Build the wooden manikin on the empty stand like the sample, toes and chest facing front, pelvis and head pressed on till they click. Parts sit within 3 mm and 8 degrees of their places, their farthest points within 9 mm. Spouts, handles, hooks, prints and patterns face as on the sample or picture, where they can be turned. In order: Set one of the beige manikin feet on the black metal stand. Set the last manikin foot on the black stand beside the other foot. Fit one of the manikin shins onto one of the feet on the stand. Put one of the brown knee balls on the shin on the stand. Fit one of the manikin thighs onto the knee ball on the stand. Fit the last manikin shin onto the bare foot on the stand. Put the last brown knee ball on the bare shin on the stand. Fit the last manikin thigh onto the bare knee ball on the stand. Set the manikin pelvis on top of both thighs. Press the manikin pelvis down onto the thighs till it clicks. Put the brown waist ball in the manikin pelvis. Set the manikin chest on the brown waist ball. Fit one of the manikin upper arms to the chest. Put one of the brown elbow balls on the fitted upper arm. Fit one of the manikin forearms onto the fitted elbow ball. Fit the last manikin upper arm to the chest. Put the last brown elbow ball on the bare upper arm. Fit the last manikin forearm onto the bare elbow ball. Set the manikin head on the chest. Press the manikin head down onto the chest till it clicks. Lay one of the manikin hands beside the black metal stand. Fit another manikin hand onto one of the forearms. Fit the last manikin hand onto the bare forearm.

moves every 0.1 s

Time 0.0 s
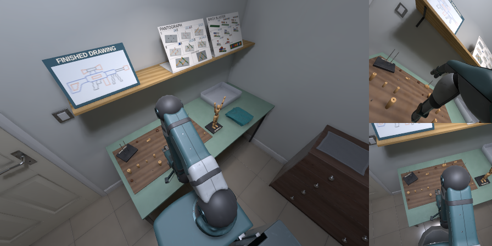C545 R471694364474588540460452578096t515488623i521606624m504606625e485578348 E472547

hold
Rm500498500
Ri498500500m500481499
Ri496500500m500456485
Ri495500500m501445462
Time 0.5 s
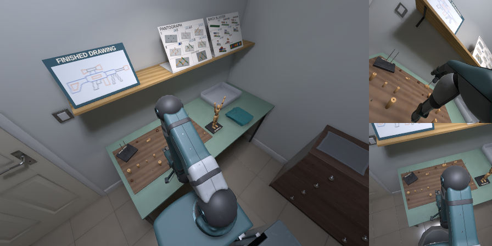C545 R471694364474588540460452578091t515488623i519605624m504584623e485578348 E472547

Rm502459456
Ri498500500m502482469
Rm501496487
Rm500499494
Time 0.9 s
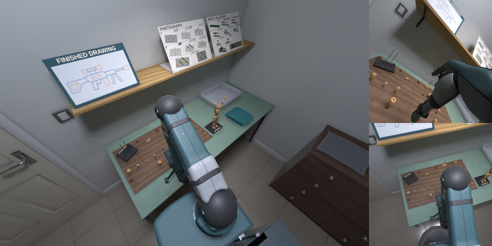C545 R471694364474588540460452578071t515488623i516605624m506544578e485578348 E472547

Rt500501500i499499500m500500495
R497503495500498500500t500511501i499489501
R492509488500496500500t500514501
R486515478500493500500t500515501i500486501
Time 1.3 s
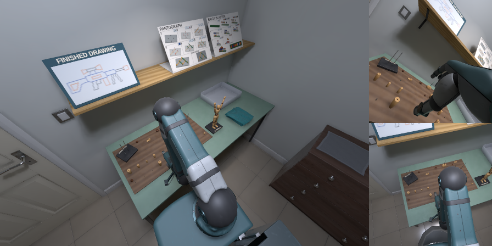C545 R469697361473588539457452576054t515499624i515595625m506544574e482581348 E472547

R480521470500490500500t500513500i501487500
R477525464500488500500t500513500i501487500
R475528461500486500500t500513500i500488500
R474528460500485500500t500506500i500495500
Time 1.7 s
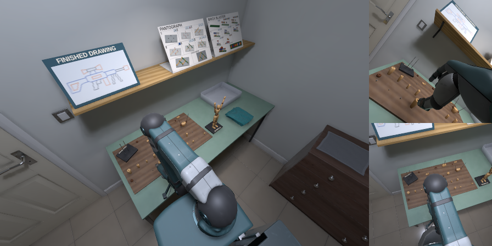C545 R459708345466588534443452567031t515515624i515579625m506544574e469596344 E472547

R473528460500485500500t501521497i501479497m500500498
R474527460499485500500t500502500i500496500m500500501
R475527461499485500500m500500501
R478523466500487501500t499494501m500500501
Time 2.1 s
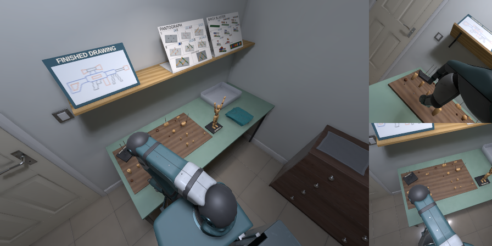C545 R448719329460588526430452553023t515520624i516573625m506544574e455610332 E472547

R482518473500490501500
R489511483499493500500
hold
R499500498
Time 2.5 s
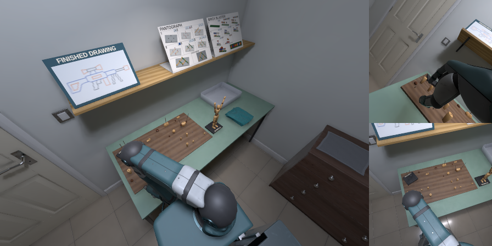C545 R444723323458588522426452548024t515519624i515574625m506544574e450615325 E472547

hold
R500500500500500500500t500502500i500499500
R497496502500500499500t500507499i500495499
R493489504499500498500t502523495i502479495m500500497
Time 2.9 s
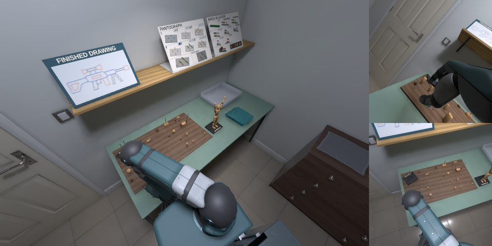C545 R443722323458588522426453548018t515523624i516570625m506543574e450614324 E472547

R487481507498500496500t501509499i501491499m500500499
R483475509497500495500t502523493i503478493m500500498
R480471511496500494500t499490503i498510503m500500502
R479469511496500493500t499488503i498512503
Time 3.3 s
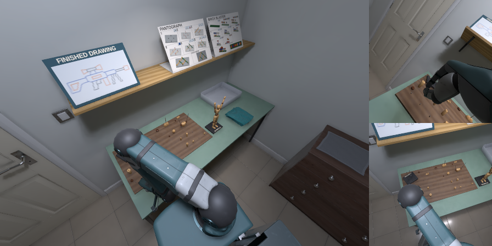C545 R436711327465592517423461550001t516535623i516560624m506543573e452594323 E472547

R481471510496500494500
R485477508497500495500
R491485505
R496494502
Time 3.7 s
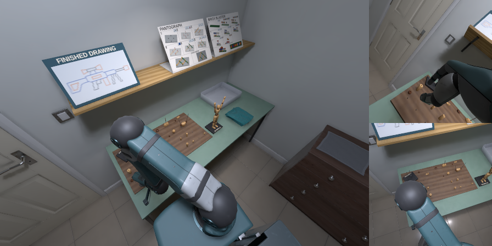C545 R431703330470594514420467551017t515525625i515569625m506544574e457576319 E472547

R499499501500500499500
hold
hold
hold
B500500497
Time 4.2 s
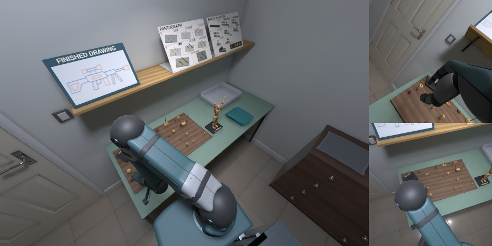C545 R431703330471595514420468551017t515524625i515569625m506544574e457575319 E472547

B500500490
B501500479
B501500468
R501500501 B501500459
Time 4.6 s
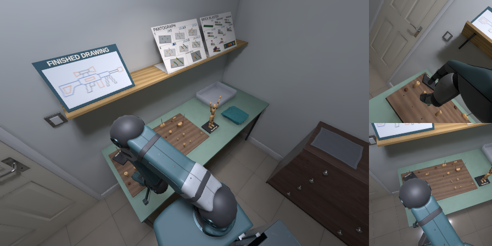C545 R431703330471595514420468551017t515524625i515569625m506544574e457576319 E472547

B501500450
B502500442
R500500501 B502500435
B502500429
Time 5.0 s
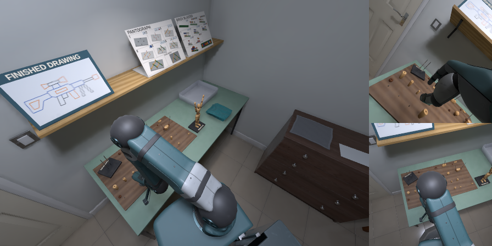C545 R431703330471595514420468551017t515524625i515569625m506544574e458576319 E472547

B502500424
B502500420
B503500419
B503500418
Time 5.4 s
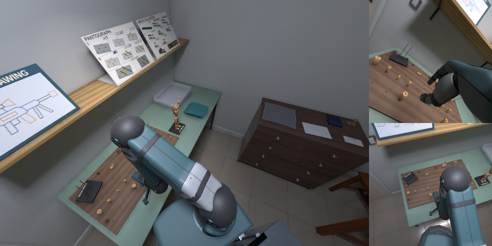C545 R431703330471595514420468551017t515524625i515569625m506544574e459576322 E472547

B502500419
B502500421
B502500425
B502500429
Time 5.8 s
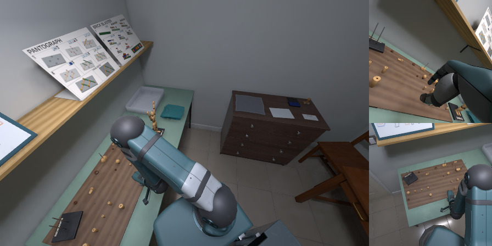C545 R431703330471595514420468551017t515524625i515569625m506544574e457576320 E472547

B502500435
B502500443
B502500451
B501500460
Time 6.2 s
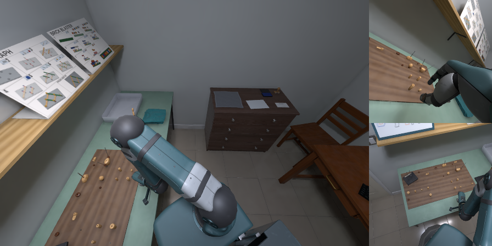C546 R431703330471595514420468551017t515524625i515569625m506544574e458576321 E472547

B501500469
R500500499 B501500479
B501500490
B504500498
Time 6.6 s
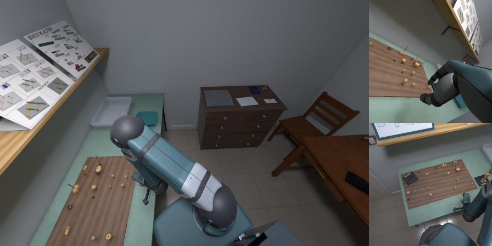C546 R431703330471595514420468551017t515524625i515569625m506544574e457576319 E472547

B513500501
B525500501
R499501502 B537500500
B548500500
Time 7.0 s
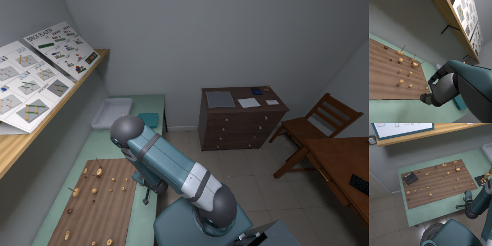C545 R431703330471595514420468551017t515524625i515569625m506544574e457576320 E472547

B556500499
B561500499
B565500500
B566500500
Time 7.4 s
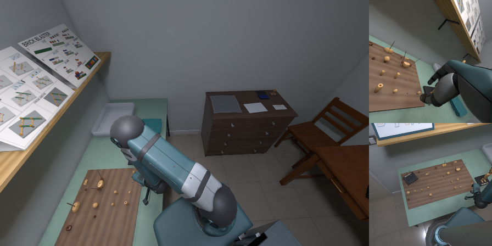C545 R431703330471595514420468551017t515524625i515569625m506544574e457576319 E472547

B565500500
B561500500
B555500500
B546500500
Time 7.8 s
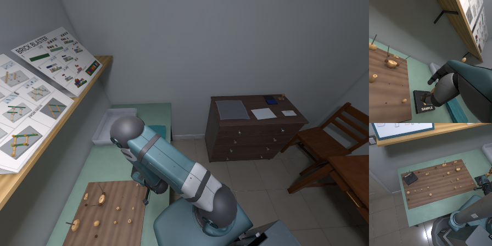C546 R431703330471595514420468551017t515524625i515569625m506544574e458576319 E472547

B537500500
B525500500
B513500500
B504500503
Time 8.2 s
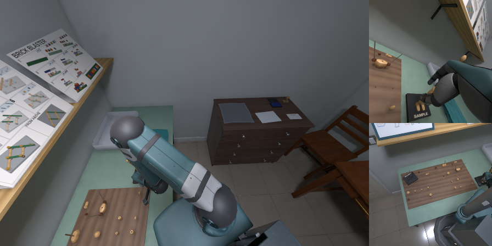C546 R431703330471595514420468551017t515524625i515569625m506544574e458576318 E472547

B501500509
B501500518
B502500528
R499500500500500500500 B504500537
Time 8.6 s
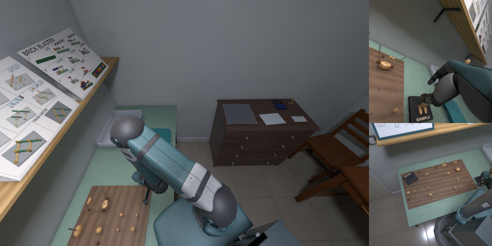C546 R431703330471595514420468551017t515524625i515569625m506544574e457576319 E472547

B505500545
B506500552
B506500558
B507500564
